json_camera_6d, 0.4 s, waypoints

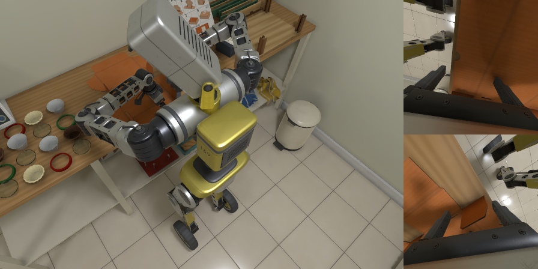R -131 -207 1281, -11 61 78, 31 77 -56, 95. L -206 -143 1266, 17 46 87, -64 -62 46, 110. Base. Camera 1007, 2 -55 -84
{"right": {"position": [-0.131, -0.207, 1.281], "rotation": [0.945, -0.183, 0.270, 0.309, 0.770, -0.558], "gripper": 0.095}, "left": {"position": [-0.206, -0.143, 1.266], "rotation": [-0.752, 0.633, -0.184, -0.636, -0.623, 0.455], "gripper": 0.110}, "base": [0.000, 0.000, 0.000]}

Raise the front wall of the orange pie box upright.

{"right": {"position": [-0.138, -0.211, 1.290], "rotation": [0.766, -0.462, 0.448, 0.635, 0.653, -0.412], "gripper": 0.095}, "left": {"position": [-0.204, -0.128, 1.282], "rotation": [-0.752, 0.633, -0.183, -0.635, -0.622, 0.458], "gripper": 0.110}, "base": [0.000, 0.000, 0.000]}
